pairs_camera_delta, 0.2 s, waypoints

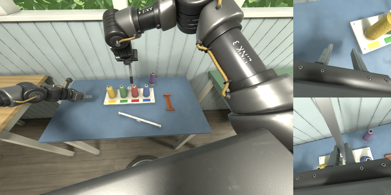R -105 -226 598, -3 -10 99, 100 -4 3, 15. L -430 -18 706, 30 2 95, 89 36 -29, 50. Base. Head -14 52. Camera 638, 0 -62 -79

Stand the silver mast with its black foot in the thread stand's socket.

R: position x=-34 y=+47 z=+79 rotation rx=+19.6 ry=-0.9 rz=+0.3 grip=-15 | L: position x=+0 y=+0 z=+0 rotation rx=-0.6 ry=+0.0 rz=+0.6 | base forward=+0 left=+0 turn_left=+0.0
